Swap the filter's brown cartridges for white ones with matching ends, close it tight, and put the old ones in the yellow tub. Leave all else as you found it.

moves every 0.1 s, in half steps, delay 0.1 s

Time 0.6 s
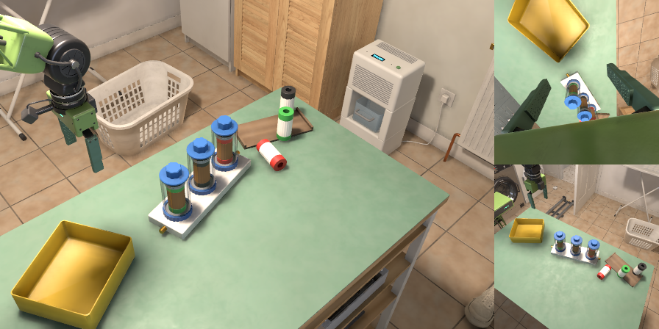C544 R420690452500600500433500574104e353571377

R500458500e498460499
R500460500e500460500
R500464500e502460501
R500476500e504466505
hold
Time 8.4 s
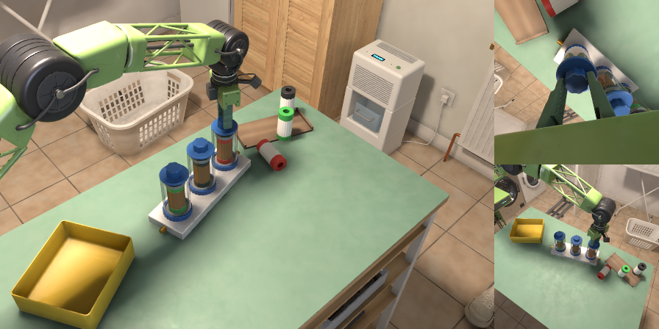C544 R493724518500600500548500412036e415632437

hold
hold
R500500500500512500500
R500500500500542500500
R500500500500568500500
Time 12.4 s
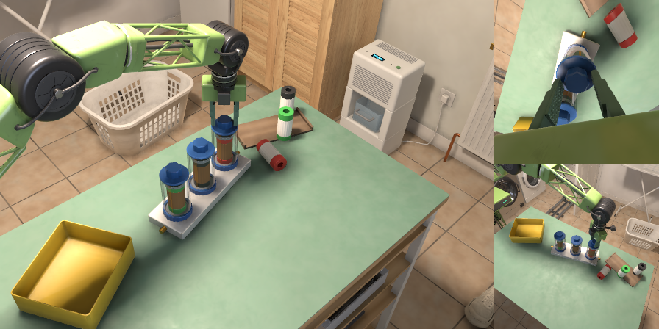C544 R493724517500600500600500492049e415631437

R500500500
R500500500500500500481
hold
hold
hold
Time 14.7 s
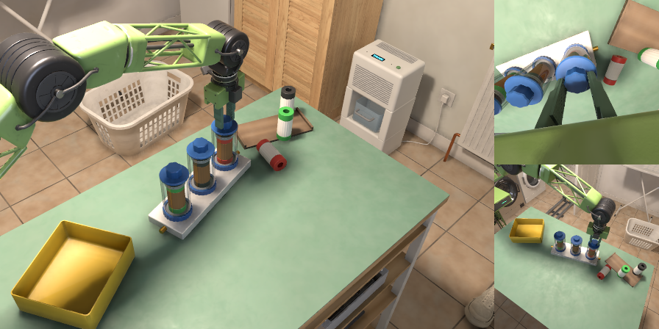C544 R493724517500600500546500589037e415632437

R497498501500420500500
R498498499500420500500
R498498499500420500500
R498498499500420500500
R497498498500420500500
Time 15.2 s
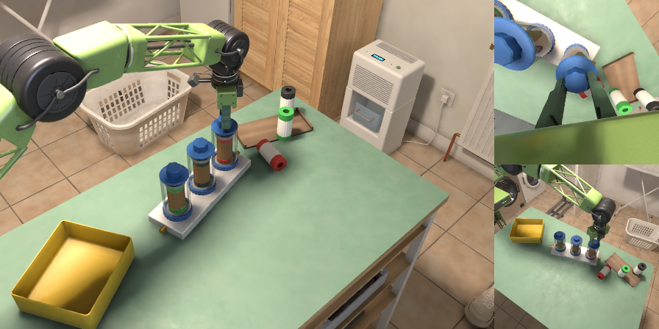C544 R493724518500600500471500596037e415632437

R497498498500420500500
R497498498500420500500
R497498498500420500500
R497498498500420500500
R498498499500420500500
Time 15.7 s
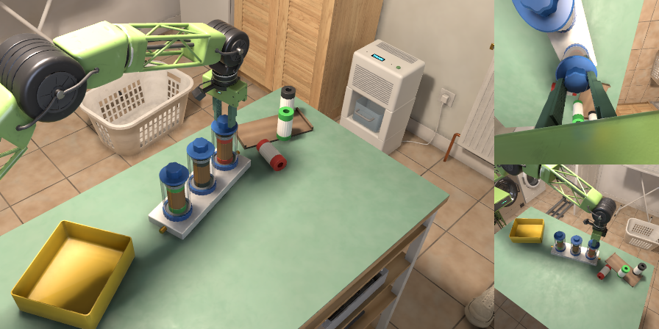C544 R493724518500600500412500548037e415632437

R499498497500420500500
R499498497501420498500
R499498497501422498500
R499498497500422500500
R499498497500420500500
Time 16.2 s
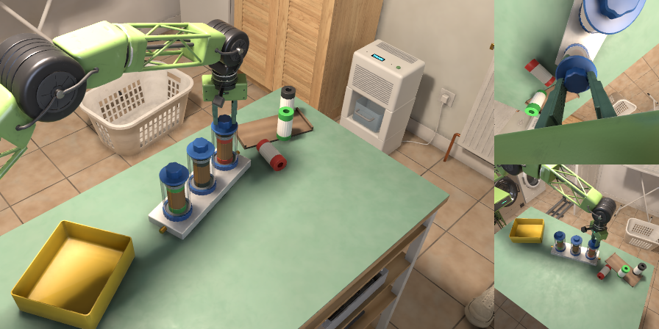C544 R493723518500600500403500474037e415632437

R499498497501420498500
R499498497501420498500
R501498498501420498500
R501498498501420498500
R501498498501420498500
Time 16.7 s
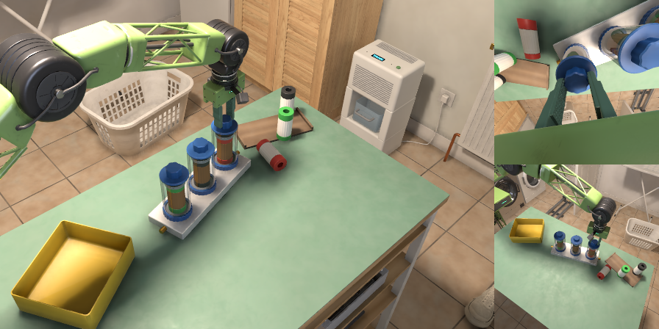C544 R493723518500600500449500414037e415632437

R501498498501420498500
R501498498501420498500
R501498498501420498500
R501498498501422498500
R501498498501422498500
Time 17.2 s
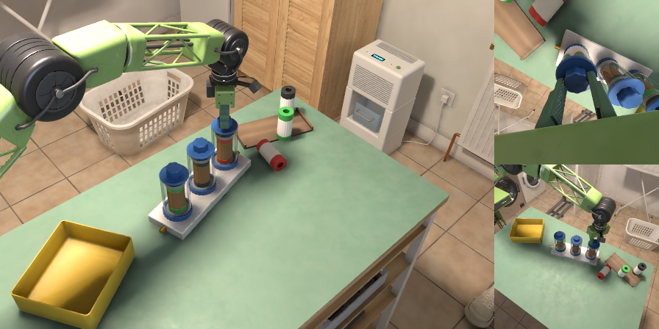C544 R493723517500600500523500403037e415632437

R501498498500424500511
R501498498500450500500
R502500501
hold
R500502500500504500500
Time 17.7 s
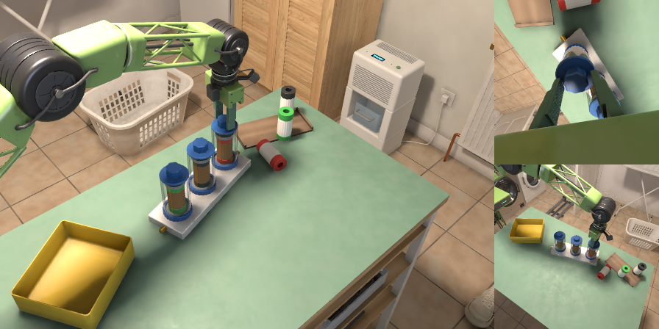C544 R493723517500600500557500418048e415632437

R498500499500530500500
R500500500500562500500
R500500500500578500500
R500500500500580500500
R500498500500580500500
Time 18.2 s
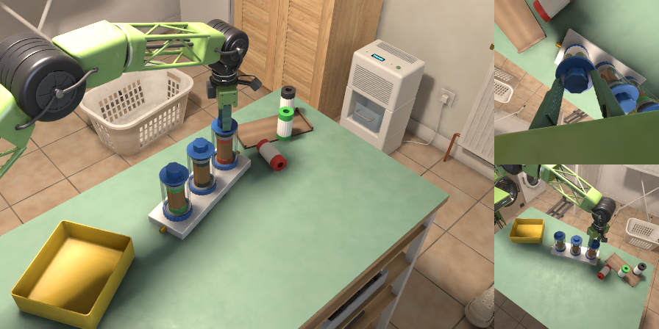C544 R493723517500600500498500400048e415632437

R500500500500580500500
R500502500500580500500
R500500500500580500500
R500500500500580500500
R500500500500580500500
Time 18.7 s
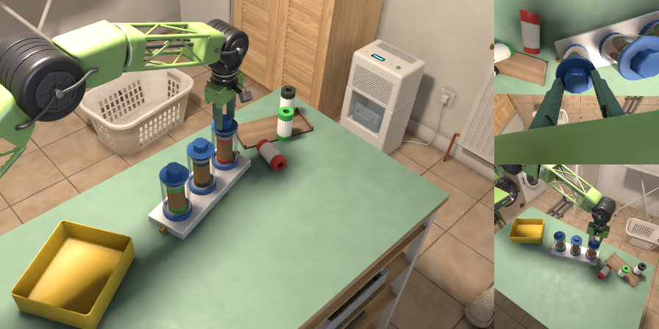C544 R493723517500600500434500425048e415632437

R500500500500580500500
R500500500500580500500
R500500500500578500500
R500500500500578500500
R500500500500580500500
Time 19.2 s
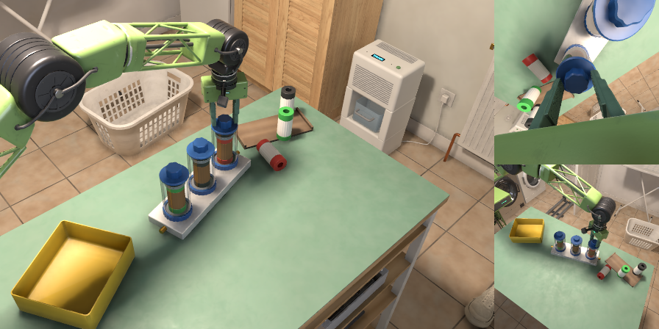C544 R493723517500600500400500499048e415632437

R500500500500580500500
R500500500500580500500
R500500500500580500500
R500500500500580500500
R500500500500580500500
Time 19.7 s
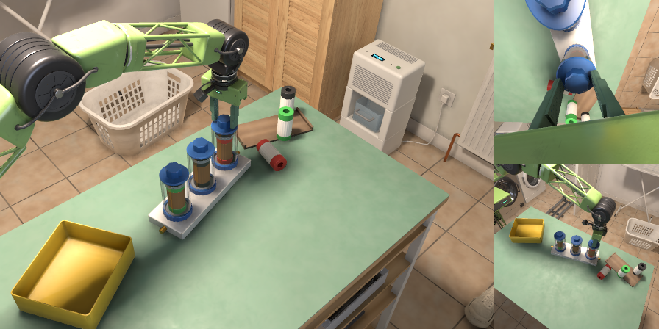C544 R493723517500600500423500564048e415632437

R500500500500580500500
R500500500500580500500
R500500500500578500500
R500500500500578500500
R500500500500580500500
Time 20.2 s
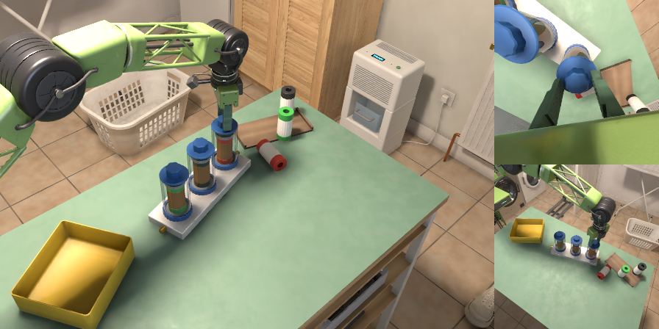C544 R493723517500600500488500599048e415632437

R500500500500580500500
R500500500500580500500
R500500500501580498500
R500500500501580498500
R500500500500580500500
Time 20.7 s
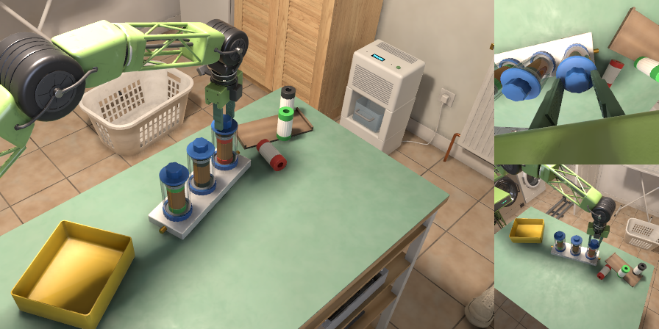C544 R493723517501600500561500579048e415631437

R500500500502580501500
R500500500502580501500
R500498500500578500500
R500500500500578500500
R500502500500578500500
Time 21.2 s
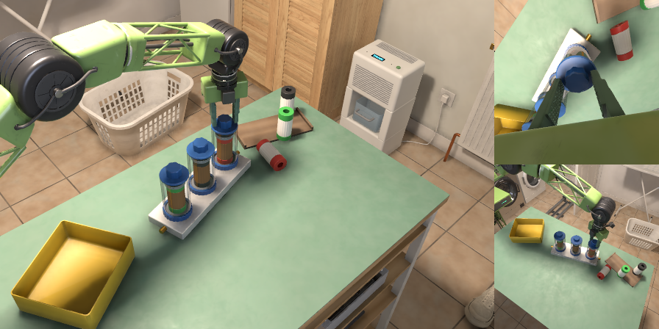C544 R493723517500600500599500514048e415631437

R500500500500552500500
R499500502500520500500
hold
R500500500500500500482
hold
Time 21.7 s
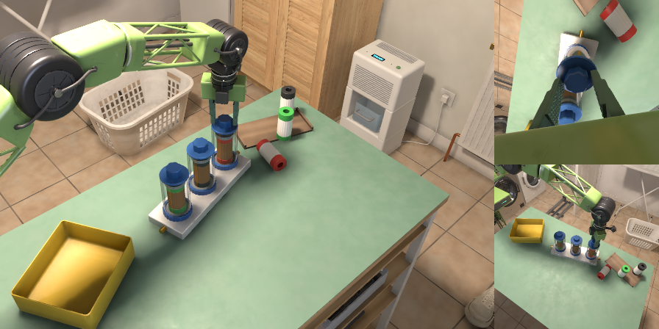C544 R493723517500600500600500490045e415631437

hold
hold
hold
hold
R500498500500464500500
R500498500500430500500
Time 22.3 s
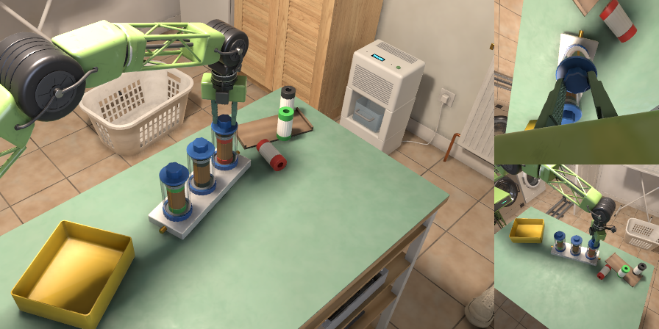C544 R493723517500600500600500502038e415631437

R500498500500422500500
R500498500500422500500
R500498500500420500500
R498498499500420500500
R498498499500420500500
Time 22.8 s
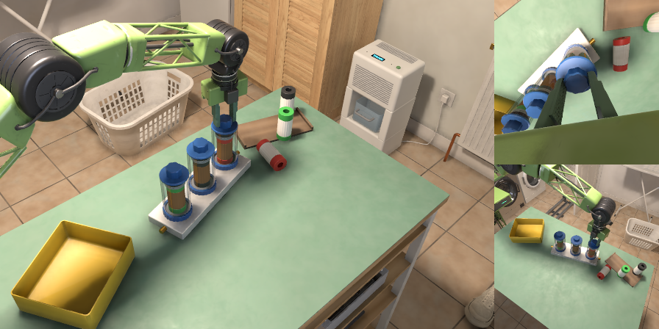C544 R493723517500600500576500565038e415631437

R498498499500420500500
R498498499500420500500
R498498499500420500500
R498498499500420500500
R498498499500420500500
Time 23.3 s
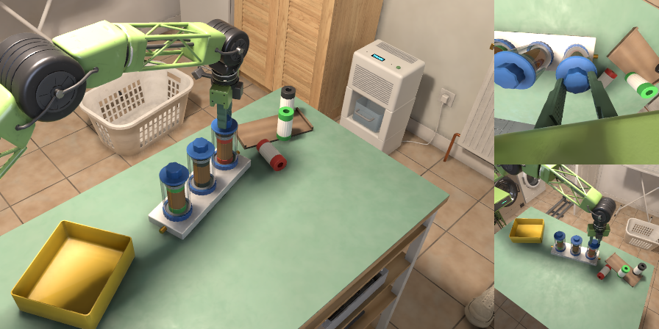C544 R493723517500600500509500600038e415632437

R498498499500420500500
R498498499500420500500
R498498499501420498500
R498498499501420498500
R498498499500420500500
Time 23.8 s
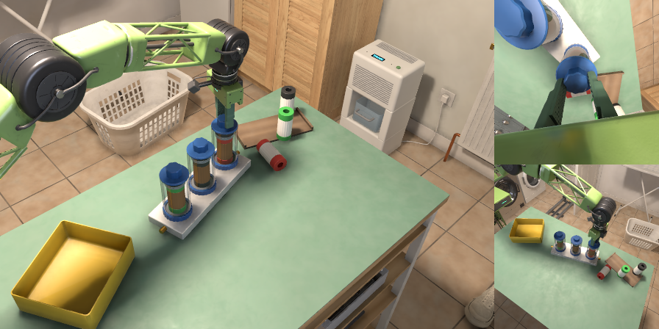C544 R493723518500600500437500578038e415631437

R498498499500420500500
R499498497500422500500
R499498497498422499500
R499498497498420499500
R499498497498420499500
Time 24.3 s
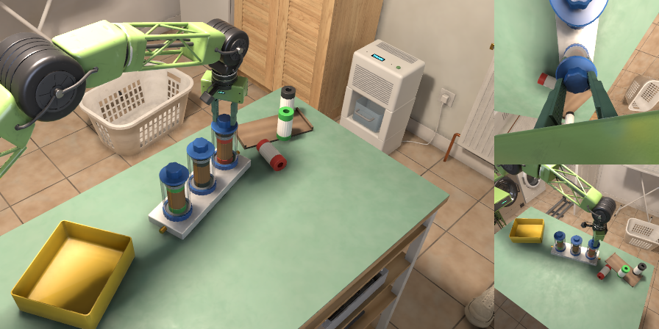C544 R493723518500600500401500512038e415632437

R499498497498420499500
R499498497498420499500
R499498497498420499500
R499498497500420500500
R501498498501420498500
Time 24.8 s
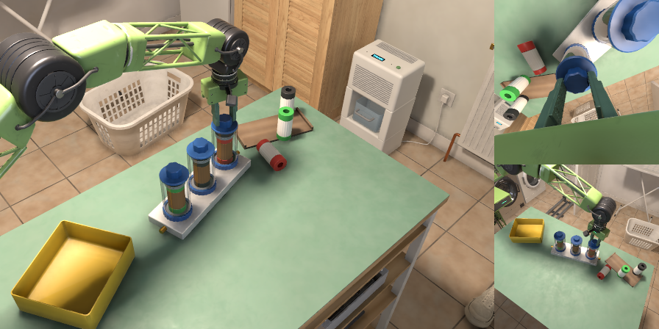C544 R493723518500600500420500439038e415632437

R501498498501420498500
R501498498501420498500
R501498498501420498500
R501498498501420498500
R501498498501420498500
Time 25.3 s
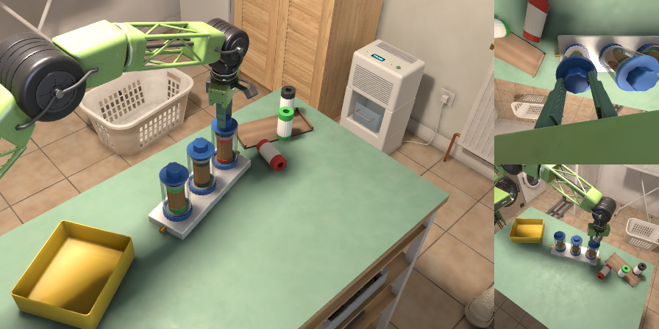C544 R493723517500600500486500401038e415632437

R501498498501422498500
R501498498501422498500
R500498500501424498510
R500498500501450498500
hold
